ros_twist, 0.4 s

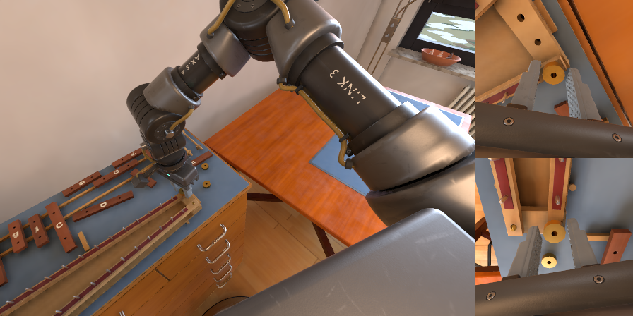R 474 -7 1009, 0 0 -100, 82 58 0, 31. L 329 451 1010, 1 0 -100, 41 91 0, 31. Base. Camera 122 -30 1521, 60 -25 -76, -39 -92 0

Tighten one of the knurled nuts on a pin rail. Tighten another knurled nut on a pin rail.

right_twist: {linear: {x: 0.000, y: 0.000, z: 0.000}, angular: {x: 0.00, y: 0.00, z: 1.16}}
right_gripper: {position: 0.000}
left_twist: {linear: {x: -0.001, y: -0.001, z: 0.000}, angular: {x: 0.01, y: 0.00, z: 1.14}}
left_gripper: {position: 0.000}
cmd_vel: {linear: {x: 0.000, y: 0.000}, angular: {z: 0.000}}
